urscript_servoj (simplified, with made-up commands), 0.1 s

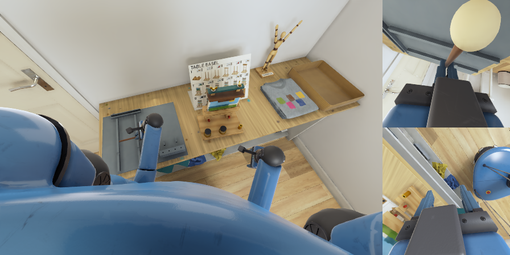R joints 6 -17 135 0 -103 85, 360 -244 854, 25 -3 -97, -97 2 -25, 66. L joints 7 -7 114 -40 -107 -81, 361 385 835, -12 60 -79, -89 -41 -18, 8. Torso joints 650. Base. Camera 94 14 1558, 47 10 -88, 21 -98 0
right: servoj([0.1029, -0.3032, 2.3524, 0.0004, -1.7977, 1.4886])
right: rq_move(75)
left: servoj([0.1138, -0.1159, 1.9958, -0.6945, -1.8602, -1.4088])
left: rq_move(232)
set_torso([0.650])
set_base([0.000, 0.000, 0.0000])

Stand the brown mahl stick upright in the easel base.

left: servoj([0.0191, -0.0884, 2.0126, -0.5972, -1.8397, -1.2934])
left: rq_move(254)
set_base([0.000, 0.000, 0.0001])
